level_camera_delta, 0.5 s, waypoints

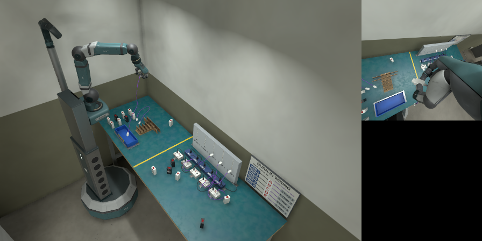R -285 976 1639, -35 91 21, 88 40 -27, 4, tips 19 33 107, 18 59 109, 6 45 63. Base. Camera 1617, 1 65 76, 100 -1 0

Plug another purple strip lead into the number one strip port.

R459499511496474517496t503527481i506474479m500500500 B500500500
